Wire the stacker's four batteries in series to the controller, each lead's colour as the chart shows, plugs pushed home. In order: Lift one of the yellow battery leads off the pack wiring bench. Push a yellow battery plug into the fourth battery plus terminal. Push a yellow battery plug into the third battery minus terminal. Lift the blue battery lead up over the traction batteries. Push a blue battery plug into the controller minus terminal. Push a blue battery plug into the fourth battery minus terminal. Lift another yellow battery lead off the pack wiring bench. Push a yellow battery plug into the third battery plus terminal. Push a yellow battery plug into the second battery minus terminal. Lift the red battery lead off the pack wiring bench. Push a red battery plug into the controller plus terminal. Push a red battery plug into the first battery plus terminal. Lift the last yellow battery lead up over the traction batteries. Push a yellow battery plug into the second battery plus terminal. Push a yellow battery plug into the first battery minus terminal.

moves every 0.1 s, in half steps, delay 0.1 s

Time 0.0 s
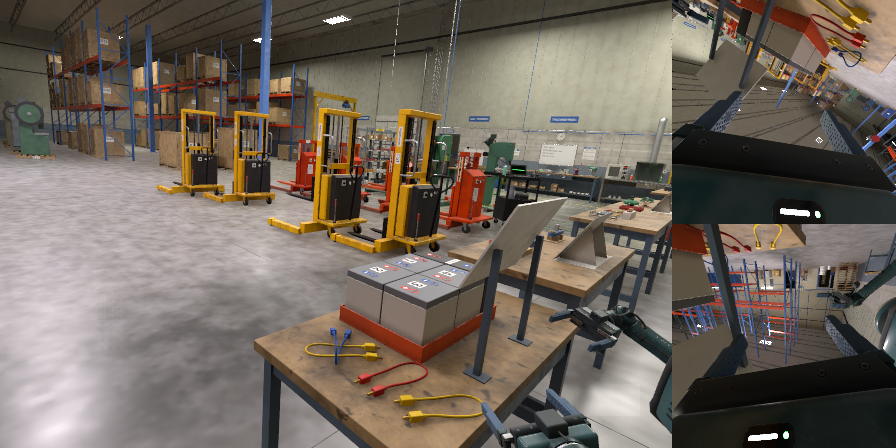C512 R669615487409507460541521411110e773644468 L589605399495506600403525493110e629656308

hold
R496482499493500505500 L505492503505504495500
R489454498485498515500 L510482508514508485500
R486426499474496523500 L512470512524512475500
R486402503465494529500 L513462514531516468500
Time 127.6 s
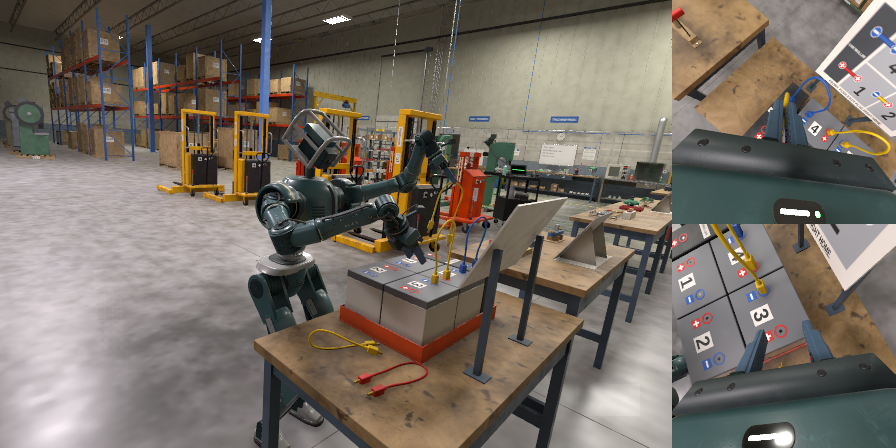C512 R567582529555576533552500414049e467568513 L619528630564575481471500404006e583538696

L412484433498524500500e479444488
L413488429498524500500e478444482
L417492424500524500500e482456467
L422494419500526500500e489472453
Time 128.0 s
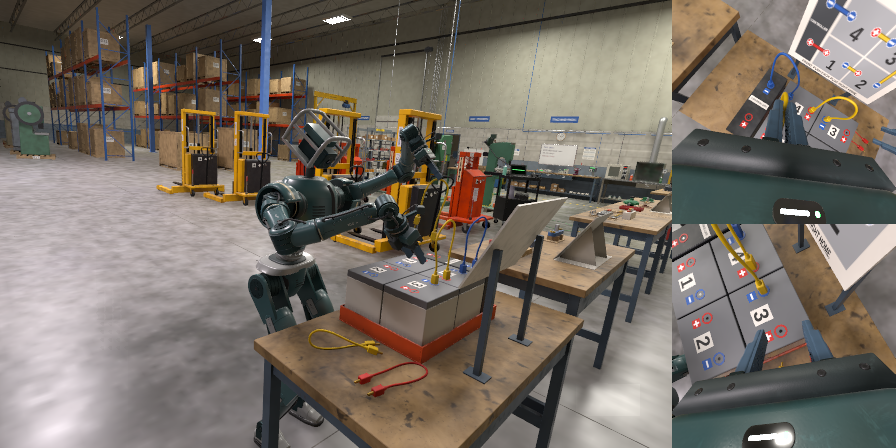C512 R567582529555576533552500414049e467568513 L600525616560575470455500411006e578525693

L429498414498530500500e496484444
L437502412498530500500e497490443
L444508409498532500500e497496442
L454510405498534498500e497502442
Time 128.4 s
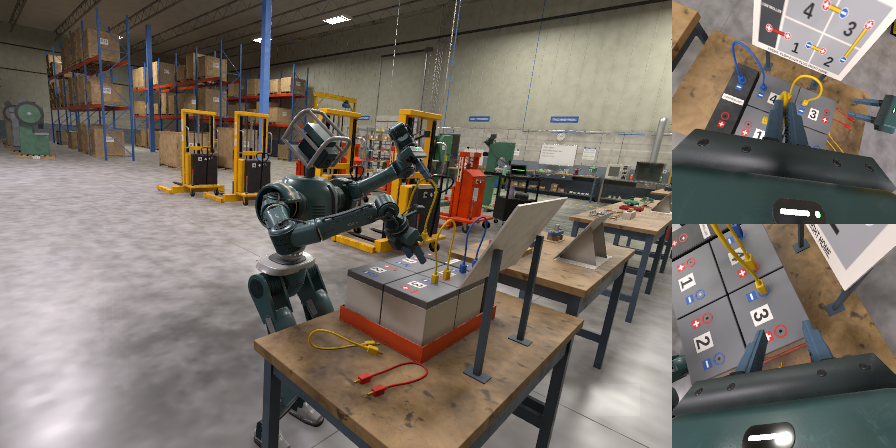C512 R567582529555576533552500414049e467568513 L584524598552574459438500422006e577521682

L463514401498536498500e497510442
L473518401498536498500e501520439
L481522402497538496500e505532438
R500500500 L489526400495538497500e503534440
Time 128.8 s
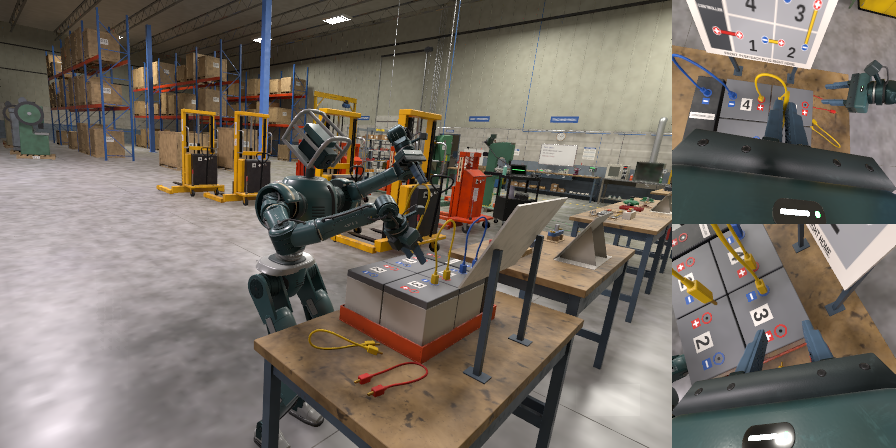C512 R567583529555577533552500414049e467568513 L576527577540574446420500440006e576523669

L496528403496536499500
L501528408496536499500
L503524418498532498500
L505522428498528498500
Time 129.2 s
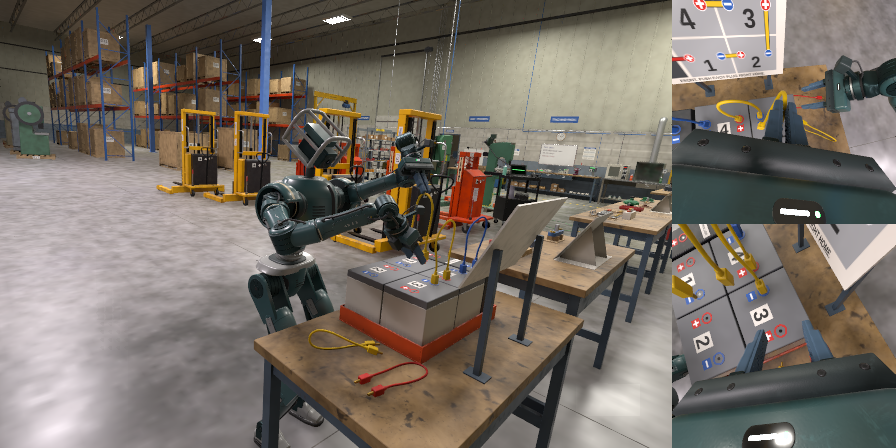C512 R567583529555576533552500414049e467568513 L574533556525572435407500464006e576530656

L505520440496524499500
L507518450496520499500
L505512460498516498500
L502510467500514498500
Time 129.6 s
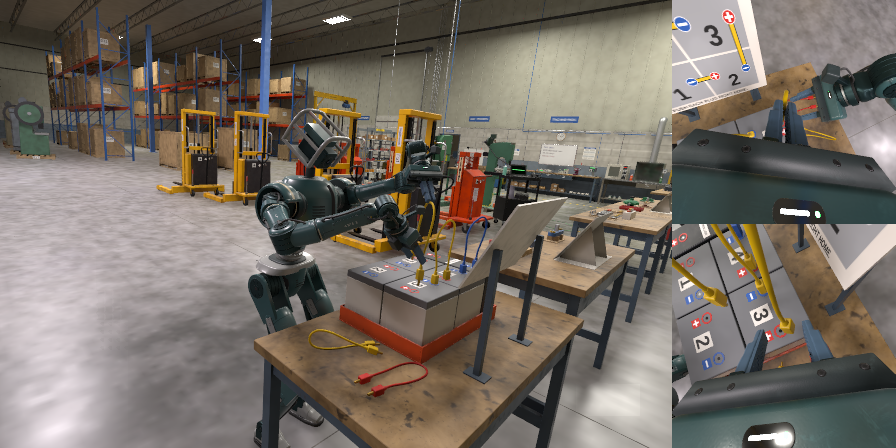C512 R567583529555577533552500414049e467568513 L575537542513570430402500482006e574535647

L500506478500510500500
L502504487
L501502496498502500500
hold
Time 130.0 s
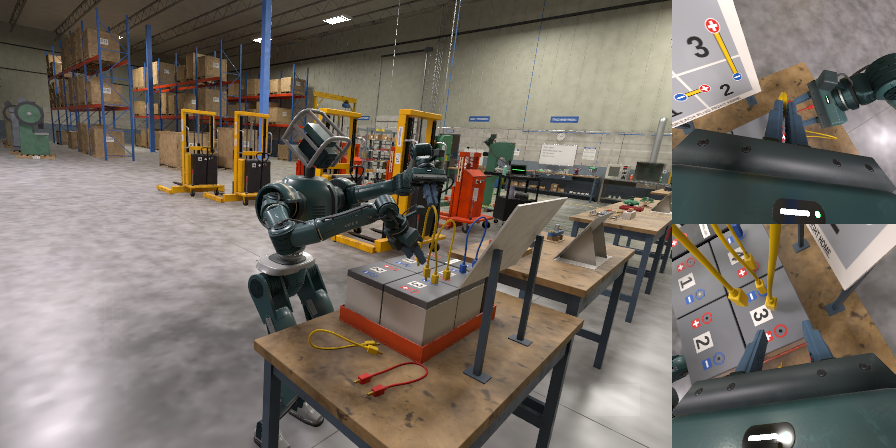C512 R567583529555576533552500414049e467568513 L576539537508570429401500489006e572536642

hold
hold
hold
hold
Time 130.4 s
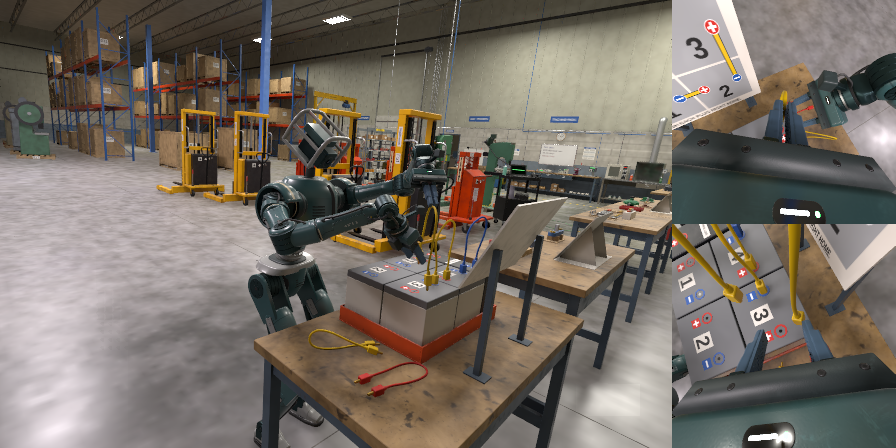C512 R567583529555576533552500414049e467568513 L576539537507569428401500490006e572537642

hold
hold
hold
hold
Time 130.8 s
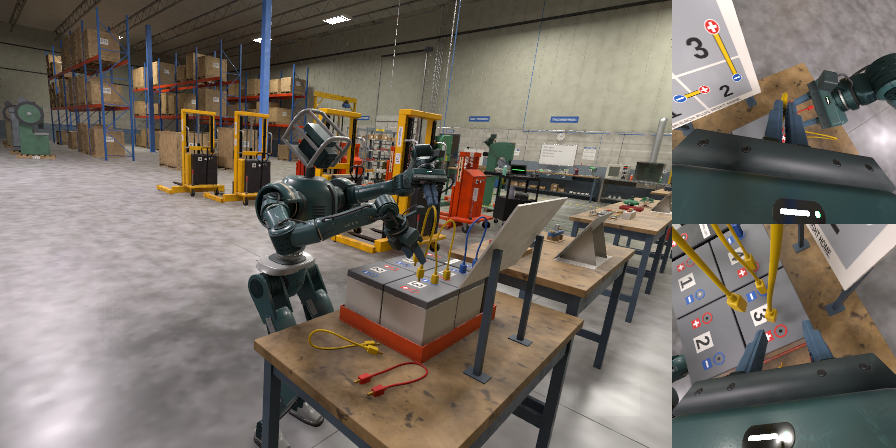C512 R567583529555576533552500414049e467568513 L576539537507569428401500490006e572537643

hold
hold
hold
hold
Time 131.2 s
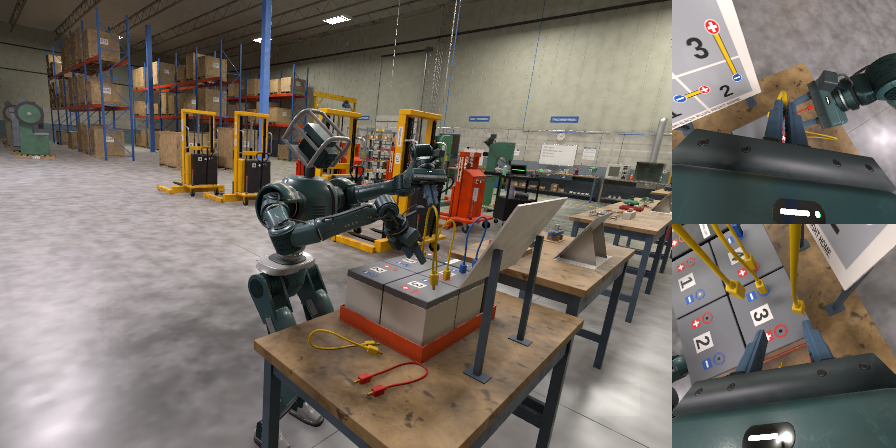C512 R567583529555576533552500414049e467568513 L576539537507569428401500490006e572537643

hold
hold
hold
hold
